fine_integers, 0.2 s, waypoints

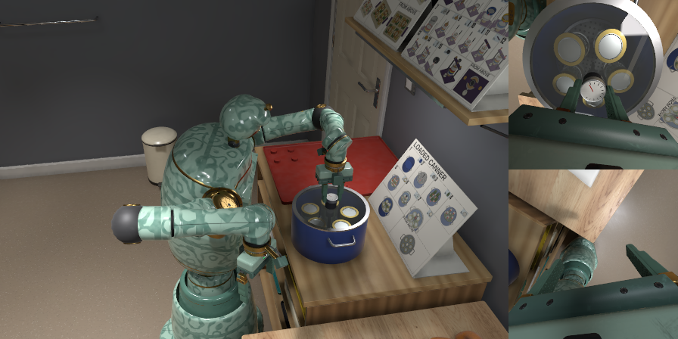R 229 -419 195, 0 0 -100, -48 -88 0, 110. L 436 -5 180, 0 -1 -100, 97 26 0, 40. Base. Camera 319 -1267 1100, -9 83 -54, 99 10 -1
22858,-41945,19546,30420,-7794,68,11000,43603,-516,17999,19086,24896,-110,4030,0,0,0

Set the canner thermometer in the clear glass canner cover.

22934,-41941,19528,30418,-7792,56,11000,43941,-592,17758,19052,24869,-13,137,12,-5,0
